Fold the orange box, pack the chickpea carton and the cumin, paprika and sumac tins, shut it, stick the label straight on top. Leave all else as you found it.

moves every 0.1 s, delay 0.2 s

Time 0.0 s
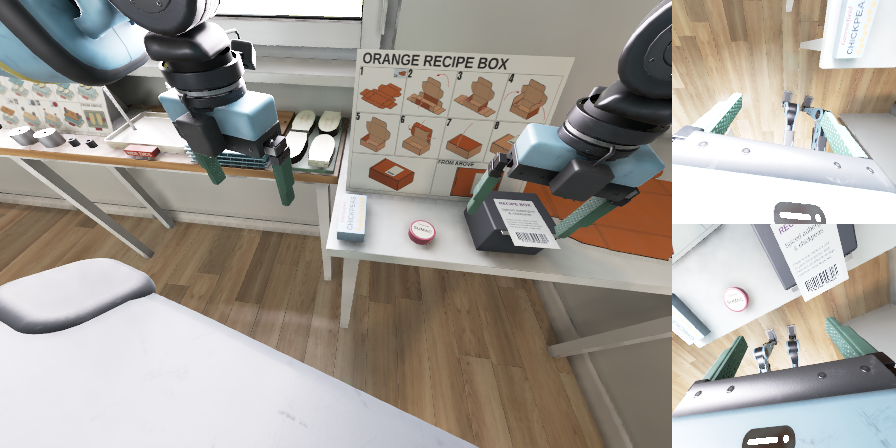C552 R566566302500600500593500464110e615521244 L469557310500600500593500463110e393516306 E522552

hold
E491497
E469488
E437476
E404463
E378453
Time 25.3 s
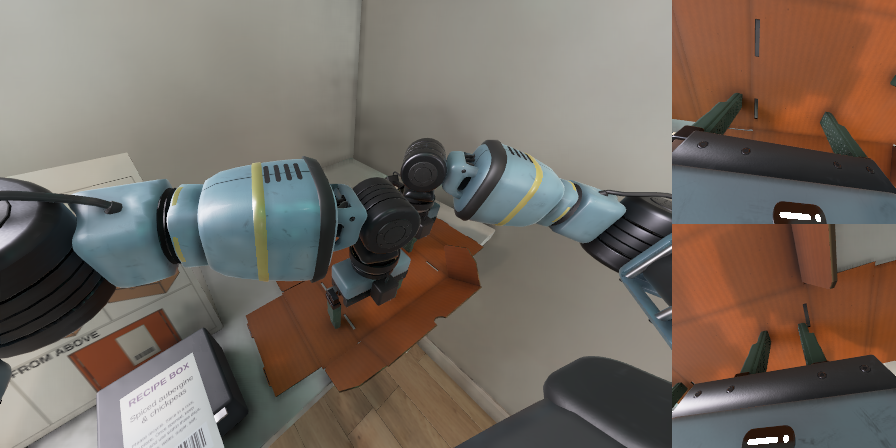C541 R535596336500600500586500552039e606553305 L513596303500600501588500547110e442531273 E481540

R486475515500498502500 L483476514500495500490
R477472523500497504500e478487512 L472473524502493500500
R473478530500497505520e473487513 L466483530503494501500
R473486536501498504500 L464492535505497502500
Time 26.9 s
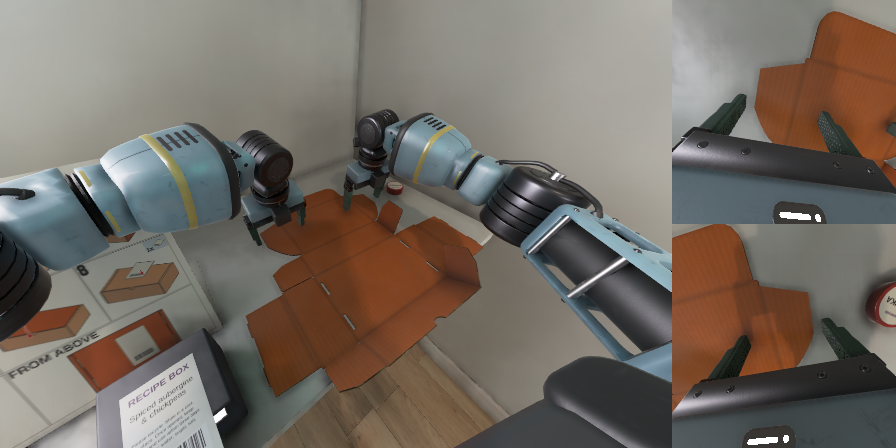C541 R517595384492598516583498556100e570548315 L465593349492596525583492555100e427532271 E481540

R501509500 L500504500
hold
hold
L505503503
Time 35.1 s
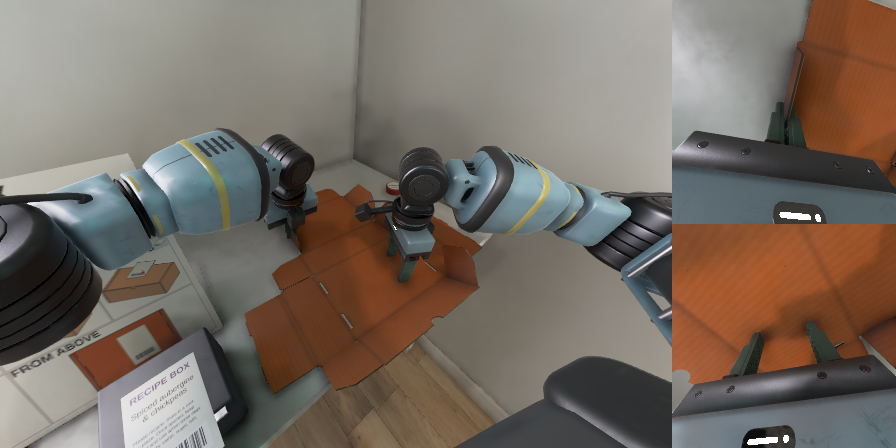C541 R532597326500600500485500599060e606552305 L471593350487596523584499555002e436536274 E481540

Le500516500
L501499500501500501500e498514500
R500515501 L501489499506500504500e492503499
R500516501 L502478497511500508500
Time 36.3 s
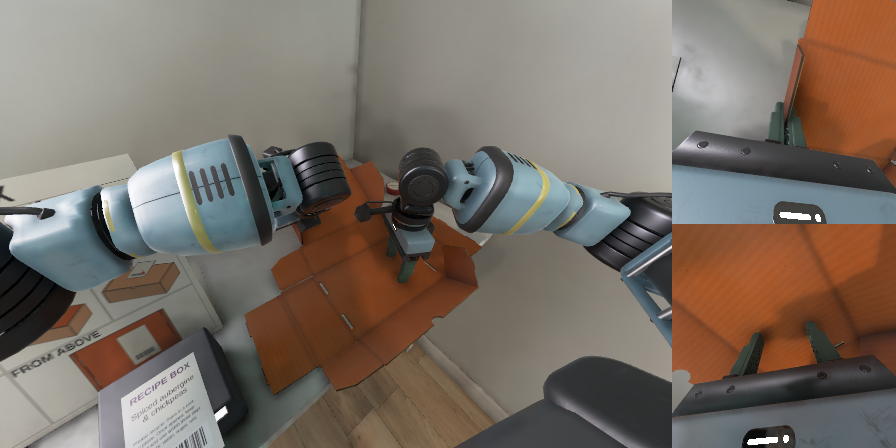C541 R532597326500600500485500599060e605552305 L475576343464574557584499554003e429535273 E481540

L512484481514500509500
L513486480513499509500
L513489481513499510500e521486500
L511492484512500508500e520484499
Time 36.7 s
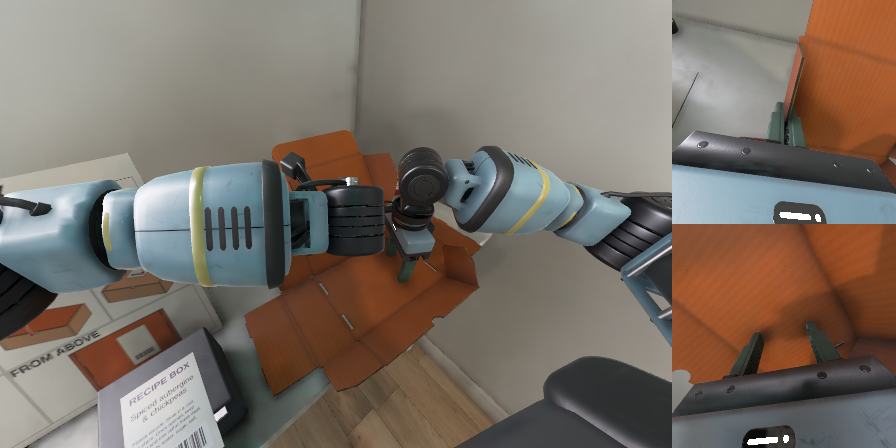C541 R532597326500600500484500599060e606552305 L480568335455552572584499554003e432529272 E481540

L502498498501500501500e506488498
L492504514489500493500e489496498
L486509523484499490500e480502498
L485510524484499490500
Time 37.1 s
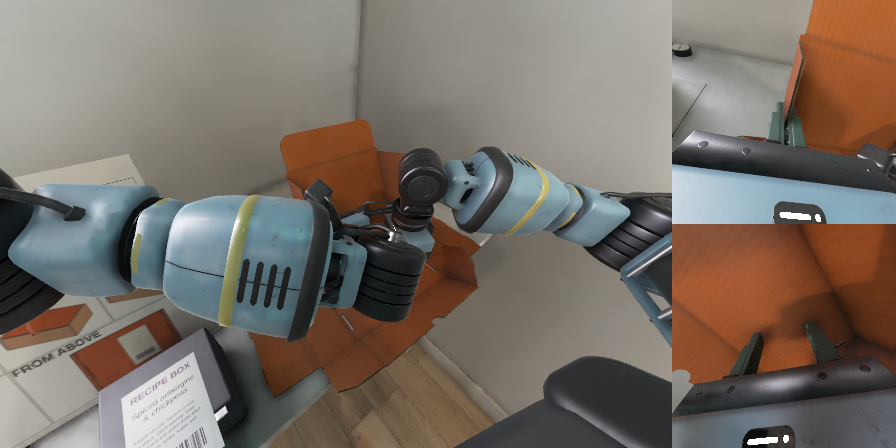C540 R532597326500600500484500599060e605553305 L484565329450536579584499554002e439525272 E481540

L486512523484500490500
L487514520486500491500
L490509513492499495500
L495503507
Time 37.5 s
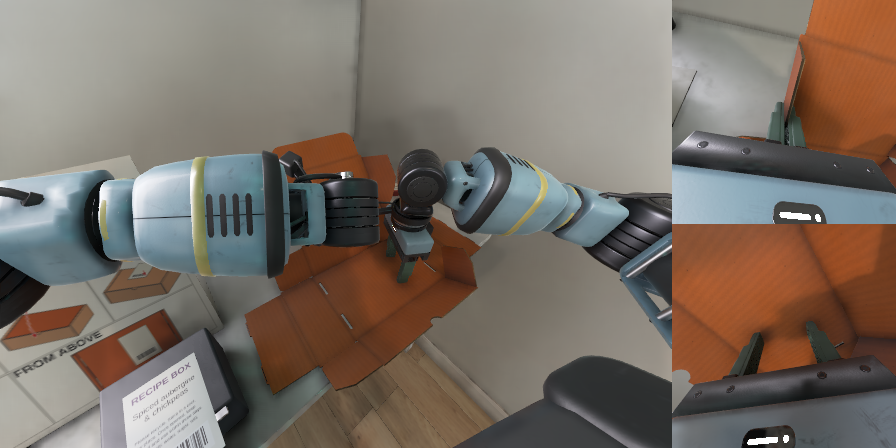C541 R532598327500600500485500599060e605553305 L479570337457558569584499554002e431528272 E481540

L497500504500499501500
hold
R501513501501499500500
R500493501504495502500
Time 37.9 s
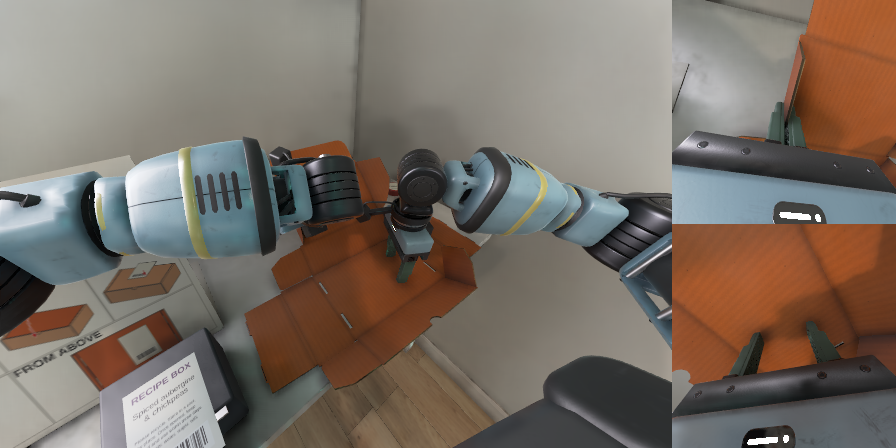C541 R531598327499600500485500599060e605553305 L477573341461568562584499554002e430530272 E481540

R499469502508490504500
R500449502511488505500
R504445499512488505528
R520459494512488505500
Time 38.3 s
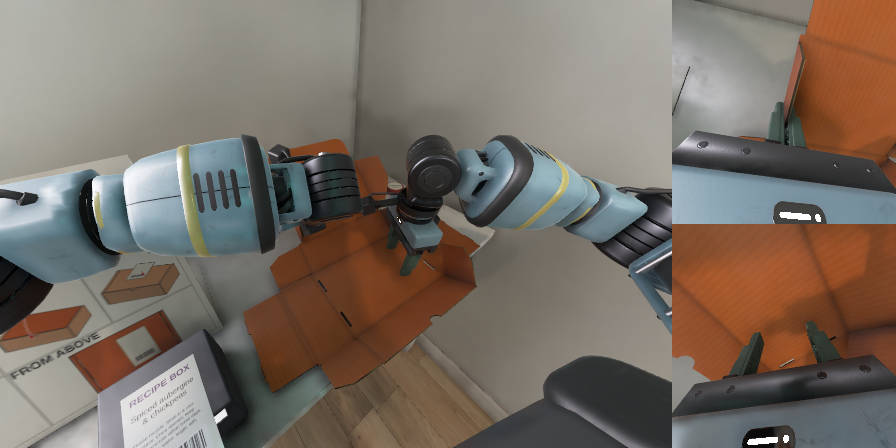C541 R531588327495600507476492597060e607550304 L476573341460568562584499554002e430530271 E481540

R536474490512487504500
R546483487512487503500
R547489485512487503500
R538507490509490503500
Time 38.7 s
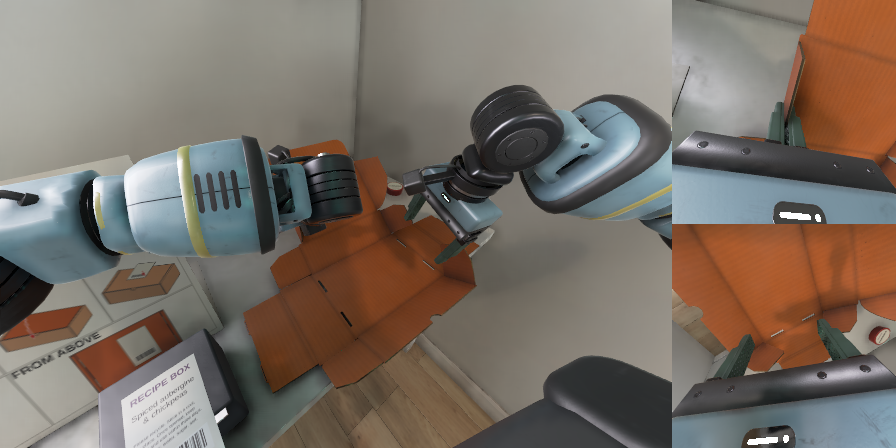C541 R542573324486596524459472587088e619544296 L476573341461568562584499554002e430530272 E481540

R527522496506494502500
R512516502
R500503507
R492495513
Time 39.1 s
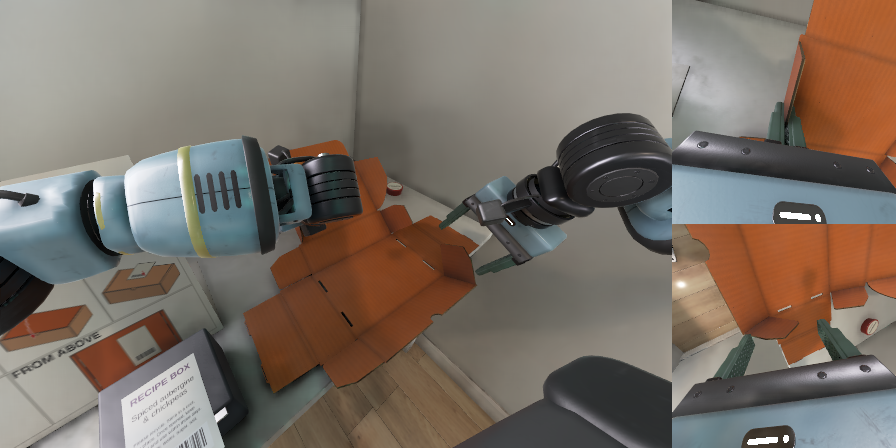C541 R556575320478592533450461577088e638542273 L476573341461568562584499554002e430530272 E481540

R489493517
R487496519
R487499520
R487503520
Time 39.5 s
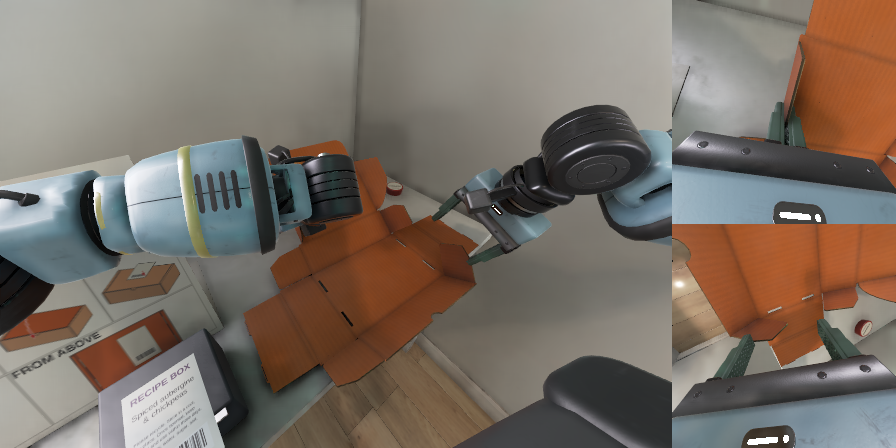C541 R554575325478592533450461577088e635543278 L476573341461568562584499554002e430530272 E481540

R487508520e489502515
R488511518
R491514516
R495517510
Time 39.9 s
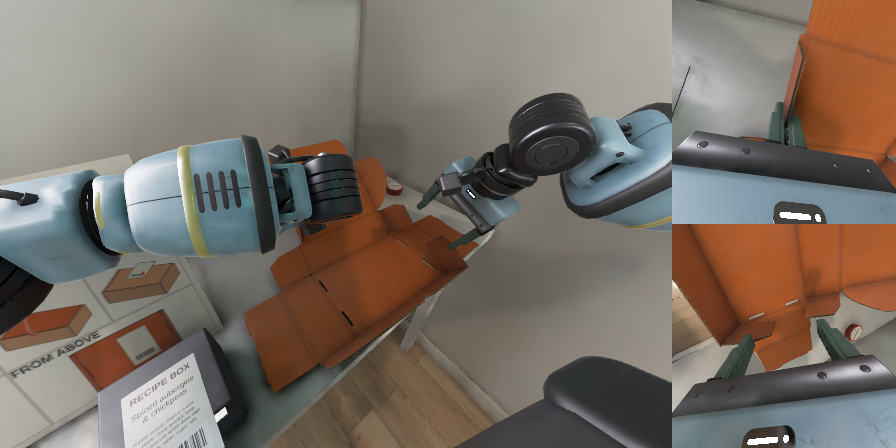C541 R549573334479592533450461577087e629544286 L476573341460568562584499555002e430530272 E481540

R498518504
R501517500
Le499514502
Le497521502
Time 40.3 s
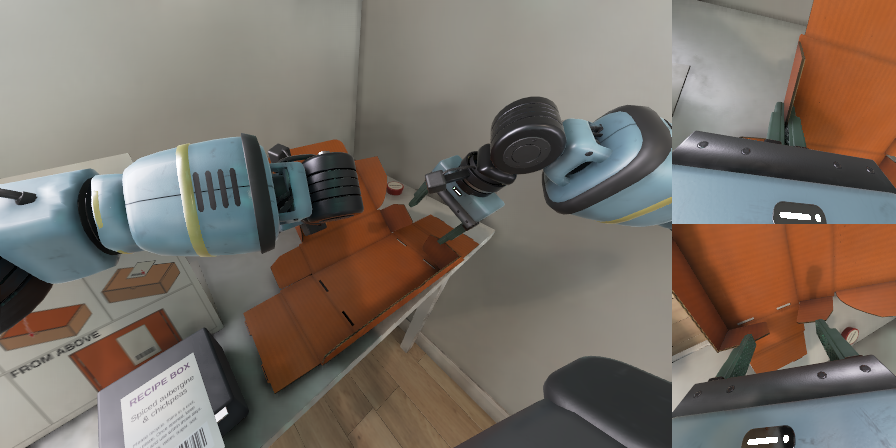C541 R546575338479592533450460577084e626545290 L476572341461568562584499554002e430529272 E481540

L502498498502500502500e500508501
L505493494506500504500e504492500
L507492491508500506500e506490500
L508491491508500506500e506493500
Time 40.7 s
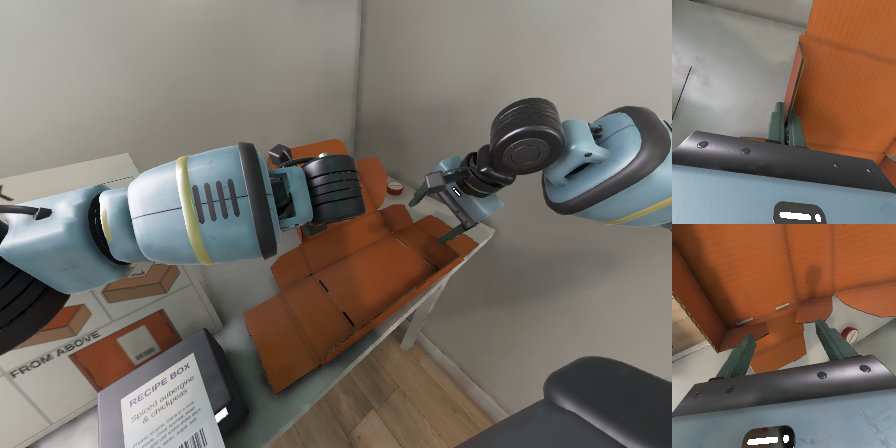C541 R546575338478592534450460577084e626545289 L476572341460567563584499555002e430534272 E481540

L511491488510500507500e510494501
L514489483513500509500e513493501
L515489479515500509500e517491501
R501509498500500500500 L513489479516499509500e521488500
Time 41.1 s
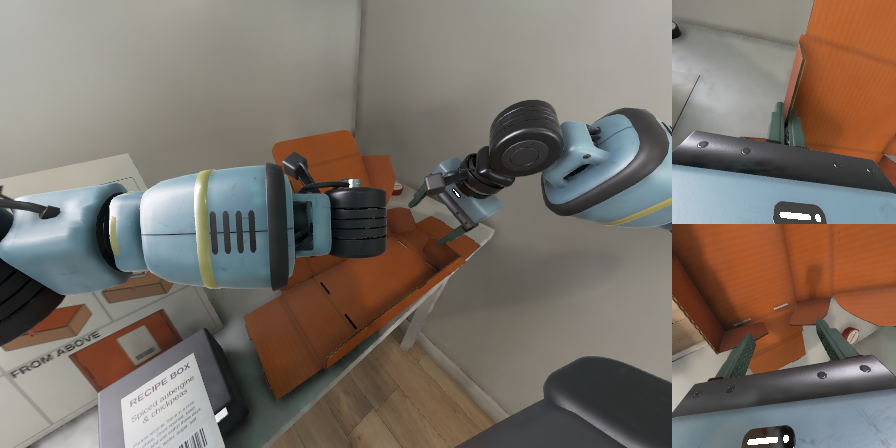C541 R546576338479592533450460577085e626545289 L480568335453551572584500554002e433530272 E481540

R501511499495500497500 L510494486511500507500e517493501
R500515501489500494500 L506498494
R499516501486501492500
R500516501485501491500
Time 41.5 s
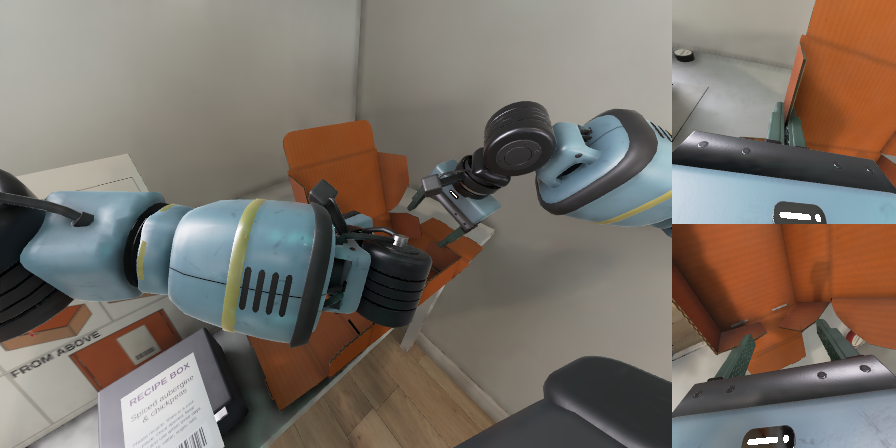C541 R546578338482594528448466578086e625546291 L485564328448530580584500554002e439527273 E481540

R500516500485500491500
R500515500486500491500 L501500501
R501518497489500493500 L501501501
R502521494493500496478 L502502501499499498500
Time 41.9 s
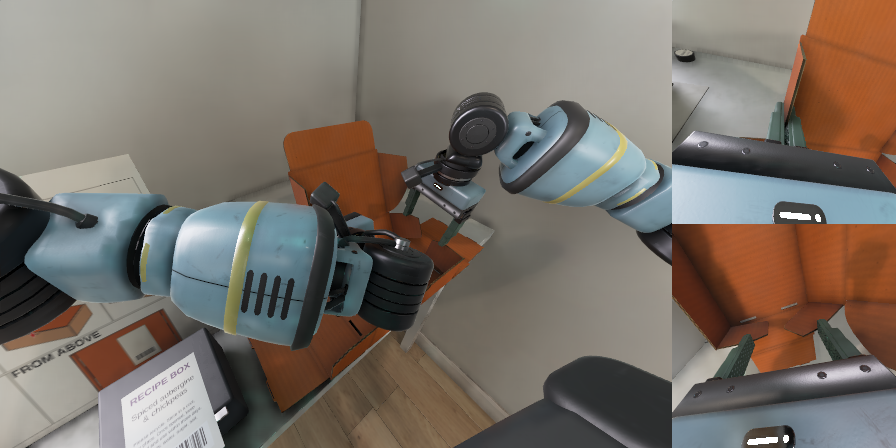C540 R546579339495599509445490583088e615546299 L485564327448531580584500554002e440527273 E481540

R503522494 L501502502497499497500e500497499
L500503504494500495500e496493498
R499519497 L497506508490500493500e492490497
R498519497 L495509511486500490500e487497498
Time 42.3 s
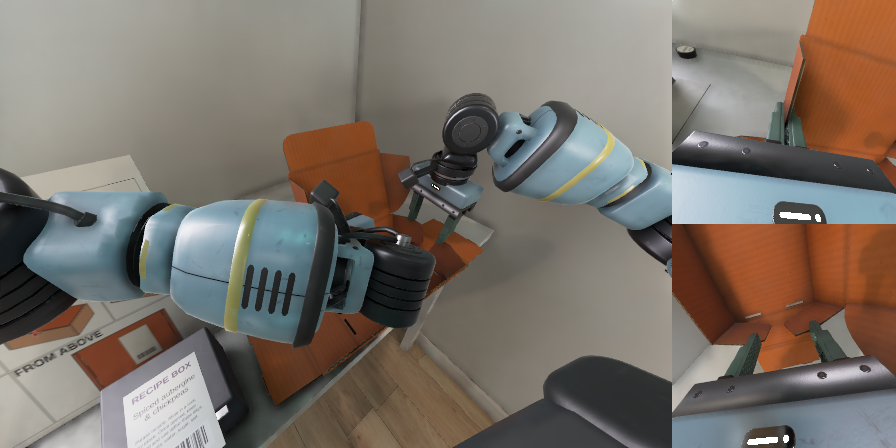C540 R547580338498600505446494584068e614546301 L485565327448533579584500555002e440527273 E481540

R498519497 L495511513484500489500e484504499
R498520496 L495514514483500489500e485510501
L496517513483500489500e487510500
L496522512483501488500e489513501
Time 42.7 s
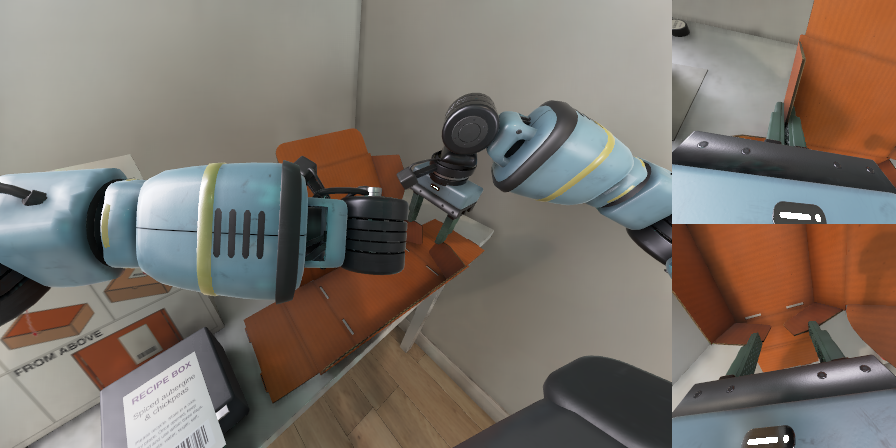C540 R546580338498600506446494584066e614546301 L483567331455556570584500555002e435525273 E481540

R501521498 L497526511483501489500e490516501
L499529508483501490500e494519502
L502521504491500494500e499512502
L504513502501500500527e502503501
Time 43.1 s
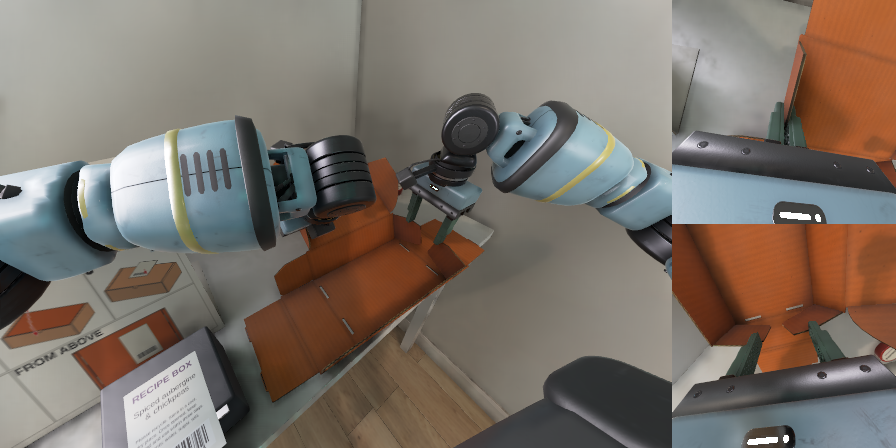C540 R545580337497600506446493584065e614546301 L480571335465577554584500554003e430529273 E481540

L506503498508500505500e504495500
L507494496512500508500
L507487495512500508500
L506487494512500507500
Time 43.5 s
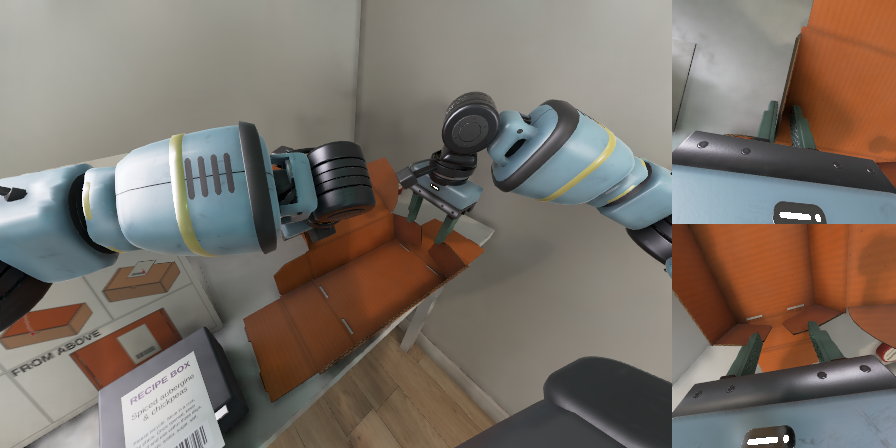C540 R545579337497600506446494584064e613545301 L481572333464574557584500555026e430529272 E481540

L504491495508500505500
hold
hold
hold
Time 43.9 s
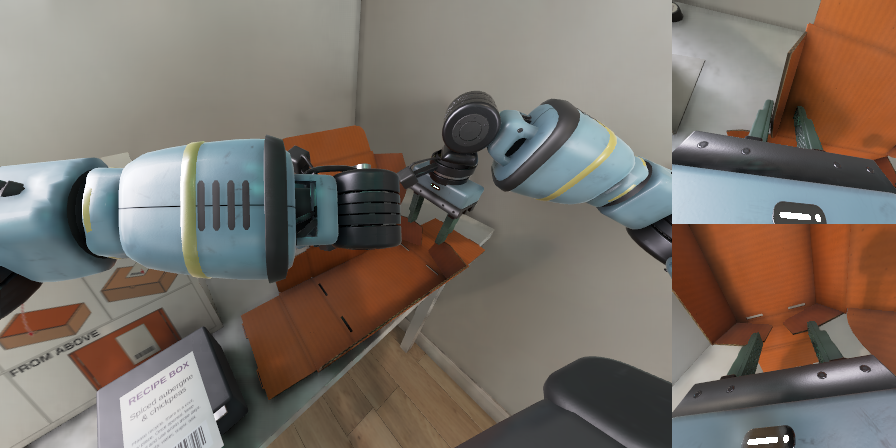C540 R546579337498600505446495584063e613546301 L483566330458561567584499554030e433525272 E481540

hold
L500502503
L500503505
hold
L500503504
hold
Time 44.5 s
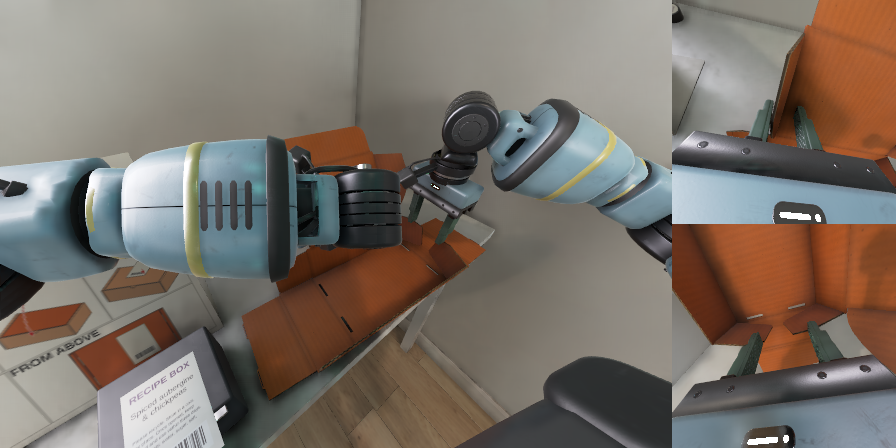C540 R546579337498600505446495584064e613546301 L483567331457561566584499555030e434525272 E481540

hold
R498520498495500498497
R496520497495501498500
R494519496
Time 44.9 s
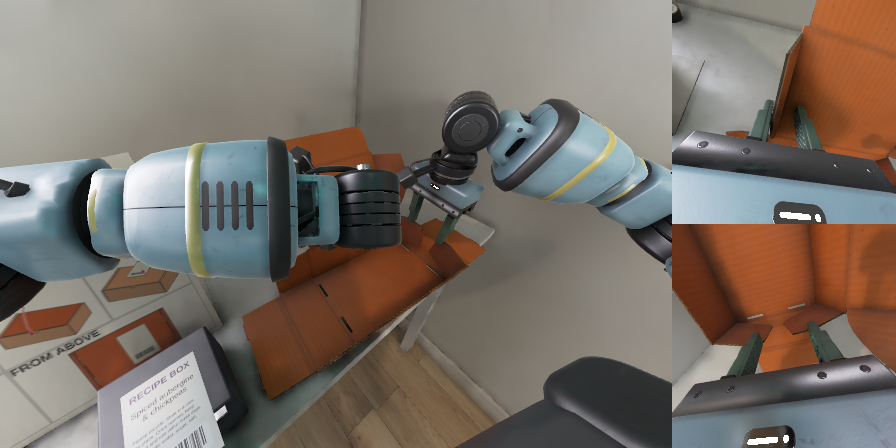C540 R546579337498600505446495584064e613546301 L483567331457561566584499555030e434525272 E481540

R494519496495499498494
R496520498
R498519500497500499495
R499520501498500500500
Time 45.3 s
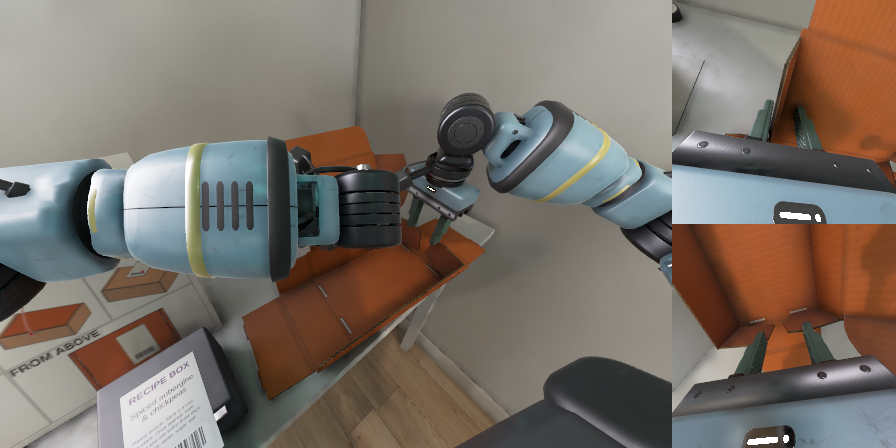C540 R544580335499600504447496585050e612546302 L483567331457561566584499555030e434525272 E481540

R500519500498499500494
R500519501
R499518500498499499500
hold
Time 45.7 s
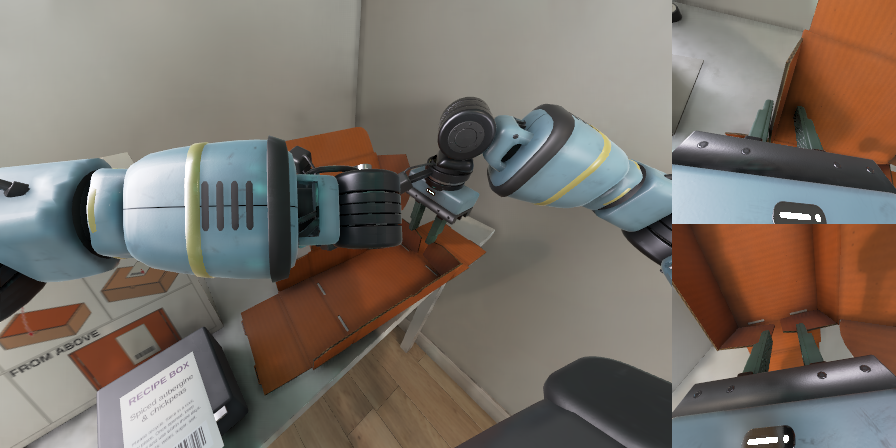C540 R544581335498600505447494585035e613546301 L484567331458562567584499554030e434525272 E481540

hold
hold
Le504485497
Le507473494
L499502502e509472493
